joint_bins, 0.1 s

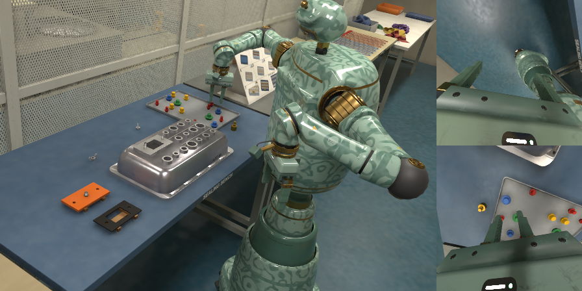R joints 104 99 -108 140 -130 102 -68, 270 -385 129, -1 0 -100, 98 -20 -1, 32. L joints 136 94 -120 136 138 -123 86, 294 382 211, 0 0 -100, 0 -100 0, 110. Torso joints 362. Base. Camera 729 1237 839, -26 -84 -48, -97 21 15

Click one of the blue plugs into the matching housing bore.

121 125 120 126 123 114 138 75 128 128 128 128 128 128 128 255 128 128 128 128
